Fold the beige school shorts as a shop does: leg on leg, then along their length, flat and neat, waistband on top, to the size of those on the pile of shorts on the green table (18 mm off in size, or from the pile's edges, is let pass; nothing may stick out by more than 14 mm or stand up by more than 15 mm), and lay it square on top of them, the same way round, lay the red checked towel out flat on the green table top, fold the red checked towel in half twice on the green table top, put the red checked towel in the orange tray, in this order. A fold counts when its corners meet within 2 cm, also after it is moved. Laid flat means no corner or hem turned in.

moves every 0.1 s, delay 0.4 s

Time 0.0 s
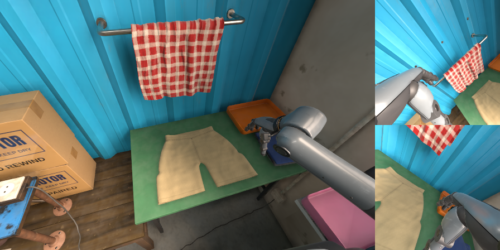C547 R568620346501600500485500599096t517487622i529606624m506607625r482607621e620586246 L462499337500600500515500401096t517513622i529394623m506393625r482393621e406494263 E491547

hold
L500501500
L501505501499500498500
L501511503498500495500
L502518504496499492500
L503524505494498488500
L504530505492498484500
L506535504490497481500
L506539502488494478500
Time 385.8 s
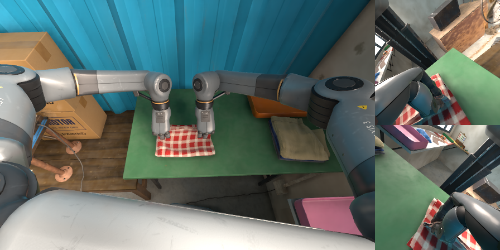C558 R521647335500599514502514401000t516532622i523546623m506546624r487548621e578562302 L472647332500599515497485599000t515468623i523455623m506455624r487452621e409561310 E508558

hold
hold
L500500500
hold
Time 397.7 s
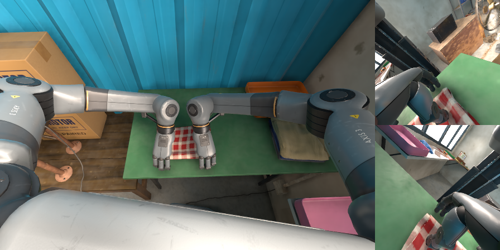C558 R521654310500600500518500402056t517509623i527582625m506582625r484582621e579568300 L475655308500600499513501599055t516490624i527418624m506418624r484418621e411568309 E508558

R501502488 L500502488
R501502488t501505500 L500502488
R501502488 L500502488
R501502488 L500502487t501495499
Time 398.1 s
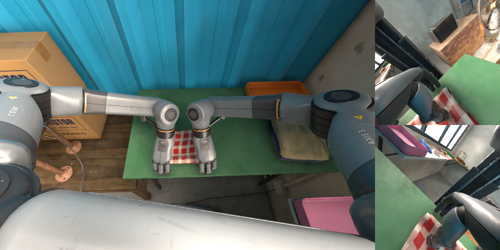C558 R521654305500600500518500402054t517511623i527582625m506582625r484582621e581568299 L475655303500600499513501599055t516489624i527418624m506418624r484418621e410568308 E508558

R501502487500500500500 L500503487501500500500
R501504487503500501500 L499504487504500499500
R501505487507500502500 L499504487507500499500
R501505486509500502500t500503500 L500505486509500499500t500498500
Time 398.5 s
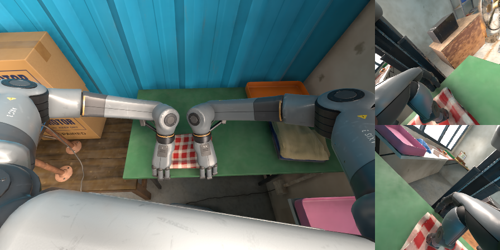C558 R521654301500600500518500402053t517512623i527582625m506582625r484582621e583567299 L475655299500600499513501599054t517489624i527418624m506418624r484418621e409568307 E508558

R501506486510500502500 L500505486510500499500
R501506487511500502500 L500505487511500499500
R502506488512500502500 L500506488512500498500
R501506489512500502500 L500506489512500498500t500498500
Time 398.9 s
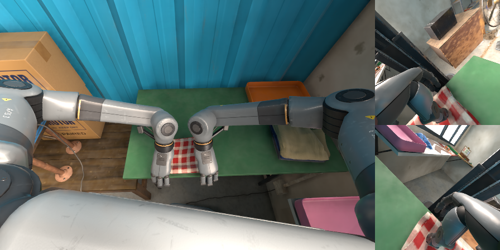C558 R521655296498600508518508402053t517512623i527582625m506582625r484582621e586566298 L475656293501600508513492599053t517487623i527418624m506418624r484418621e407567306 E508558

R501506489512500503500 L500505489512500498500
R501506490512500503500 L500505489513500498500
R501506490512500502500 L500505490513500498500
R500505491511500502500 L500505492511500499500
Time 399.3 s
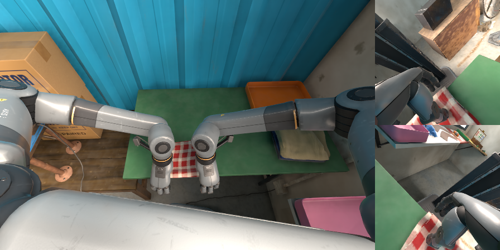C558 R521657291495596527518527405054t517511624i527582625m506582625r484582621e590564297 L476658289504596526513473596054t517488623i527418624m506418624r484418621e405566305 E508558

R500505492510500502500 L500504493510500499500
R500505493510500502500t500505500 L500504493509500499500
R500504494508500502500 L501504494508500499500
R500502496504500501500t500506500 L501502497505500499500
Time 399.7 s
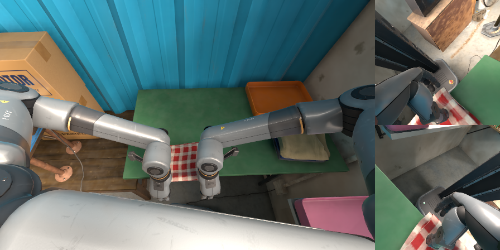C558 R521659288492589545517545412055t517510624i527582625m506582625r484582621e591562296 L475659285506589545512454588054t517489623i527418624m506418624r484418621e405567304 E508558

Lt501496501
R500501499
hold
Rt500503500i500497500m500497500r500497500 Lt500496500i500503500m500503500r500503500
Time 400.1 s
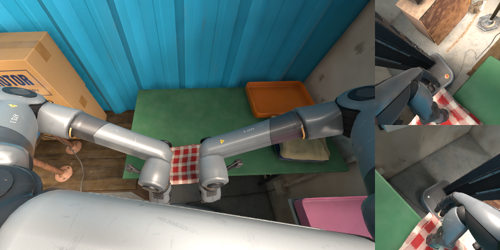C558 R521660286489582556515557419055t517511624i527582625m506582625r484582621e590563297 L476661283508582557511443581055t517489623i527418624m506418624r484418621e406571304 E508558

Rt500501500i500495500m500495500r500495500 Li500505500m500505500r500505500
Rm500495500r500495500 Li500505500m500505500
Rt500501500i500495500m500495500r500495500 Lt500501499i500505500m500505500r500505500
Rt500501500i500495500m500495500r500494500 Li500504500m500505500r500505500
Ri499495500m500495500r500494500 Li500504500m500505500r500505500
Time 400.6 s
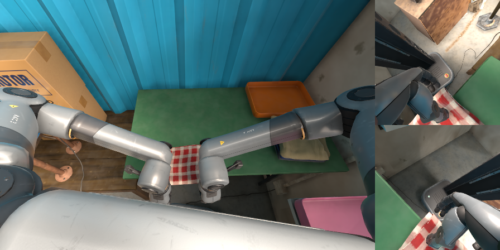C558 R521660286490582557515558420053t517511624i527580625m506581625r484580621e590563297 L476660283508582557511442581053t517488624i527419624m506419624r484419621e406571304 E508558

Ri499494500m500495500r501494500 Li500504500m500505500r500505500
Ri499494500m500495500r501494500 Li500504500m500505500r500505500
Ri499494500m500495500r501494500 Li500504500m500505500r500505500
Ri499494500m500495500r501494500 Li500504500m500505500r500505500
